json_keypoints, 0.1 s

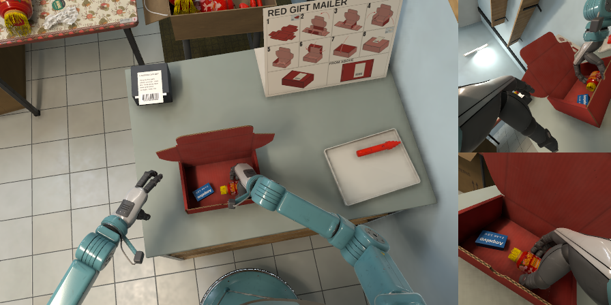R 474 -15 832, -15 26 -95, 99 -2 -16, 52, tips 15 13 124, 22 80 126, 4 80 125. L 466 222 937, 28 -32 -91, -81 42 -40, 96, tips 15 12 123, 22 -106 124, 4 -106 125. Base. Camera 235 53 1952, 30 -6 -95, -18 -98 0
{"right": {"points": [491.7, -46.1, 946.3, 438.5, -14.2, 837.5, 509.4, -15.3, 826.2], "thumb": [15.4, 13.0, 124.5], "index": [21.5, 79.9, 125.6], "middle": [3.7, 79.7, 125.5]}, "left": {"points": [432.5, 260.6, 1045.7, 418.9, 246.8, 913.9, 513.4, 198.1, 960.3], "thumb": [15.0, 12.3, 122.9], "index": [21.5, -106.0, 123.8], "middle": [4.0, -106.4, 125.5]}, "base": [0.0, 0.0, 0.000]}

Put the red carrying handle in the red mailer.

{"right": {"points": [491.5, -48.1, 980.5, 438.4, -16.1, 871.7, 509.4, -17.2, 860.5], "thumb": [15.4, 13.2, 124.5], "index": [21.7, 80.0, 125.6], "middle": [3.7, 79.8, 125.5]}, "left": {"points": [432.5, 260.7, 1045.8, 418.9, 246.8, 913.9, 513.4, 198.1, 960.3], "thumb": [14.9, 12.3, 122.9], "index": [21.5, -106.5, 124.3], "middle": [4.6, -105.7, 125.5]}}
